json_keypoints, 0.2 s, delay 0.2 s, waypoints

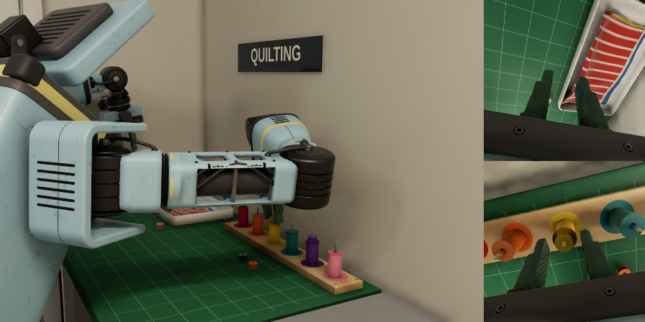R 573 -343 82, 11 -8 -99, -59 -80 0, 38. L 672 149 196, 15 -9 -98, 83 -53 17, 28. Base. Camera -527 -767 418, 90 41 -17, 42 -91 0
{"right": {"points": [559.8, -333.5, 200.8, 590.0, -320.3, 81.9, 555.7, -366.6, 82.0]}, "left": {"points": [654.5, 160.2, 314.2, 691.9, 136.6, 200.1, 652.5, 162.2, 191.9]}, "base": [0.0, 0.0, 0.000]}

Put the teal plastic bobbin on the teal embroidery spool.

{"right": {"points": [547.6, -325.1, 204.8, 578.0, -311.5, 86.0, 543.5, -357.6, 85.9]}, "left": {"points": [655.0, 160.1, 314.5, 691.7, 136.7, 200.1, 652.2, 162.3, 192.2]}, "base": [0.1, 0.0, 0.000]}
